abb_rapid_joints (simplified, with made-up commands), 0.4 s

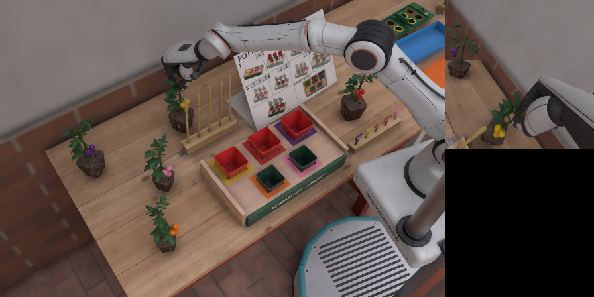R joints -43 49 65 -16 29 4, 674 574 1005, 7 4 -100, 79 60 8, 0, tips 21 55 177, 23 79 179, 9 62 96, -14 58 86, -30 57 77. Torso joints 595. Base. Camera -356 825 2119, 54 -21 -82, -37 -93 0
MoveAbsJ [-42.6,49.0,65.0,-16.1,28.8,4.5], v10, fine, tool0;
g_MoveTo 0.0;
Set_thumb [21.5,54.7,176.6];
Set_index [22.8,79.2,178.5];
Set_middle [9.0,62.2,95.7];
Set_ring [-13.6,57.6,85.8];
Set_little [-30.1,57.0,77.3];
Set_torso [595.0];
Set_base [0.0,0.0,0.0];

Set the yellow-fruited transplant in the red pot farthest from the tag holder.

MoveAbsJ [-42.5,48.3,64.8,-16.0,29.7,3.8], v20, fine, tool0;
Set_thumb [21.7,58.9,175.4];
Set_index [23.2,75.0,177.3];
Set_middle [8.9,62.0,95.5];
Set_ring [-14.2,58.4,85.1];
Set_little [-29.4,56.8,77.3];
